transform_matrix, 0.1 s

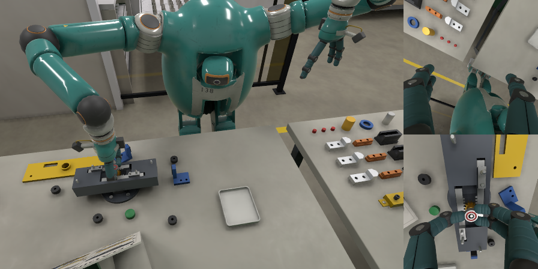R 417 -379 938, -6 -2 -100, -100 0 6, 13, tips 0 -17 129, 12 13 131, -12 13 131. L 300 270 1152, 1 0 -100, 42 -91 1, 126, tips 0 75 145, 12 -74 147, -12 -74 147. Base. Camera 918 -227 1548, -70 15 -70, 19 98 2
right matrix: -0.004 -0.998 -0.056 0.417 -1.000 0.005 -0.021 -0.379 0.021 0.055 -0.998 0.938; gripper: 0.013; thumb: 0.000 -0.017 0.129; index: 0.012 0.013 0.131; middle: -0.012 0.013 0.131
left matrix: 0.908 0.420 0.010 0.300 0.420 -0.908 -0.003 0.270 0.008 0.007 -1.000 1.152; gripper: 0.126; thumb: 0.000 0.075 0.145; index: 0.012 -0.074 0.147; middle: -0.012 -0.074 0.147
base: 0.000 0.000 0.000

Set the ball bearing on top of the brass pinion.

right matrix: -0.004 -0.998 -0.056 0.417 -1.000 0.006 -0.021 -0.379 0.021 0.056 -0.998 0.933; gripper: 0.000; thumb: 0.000 -0.013 0.128; index: 0.012 0.010 0.129; middle: -0.012 0.010 0.129
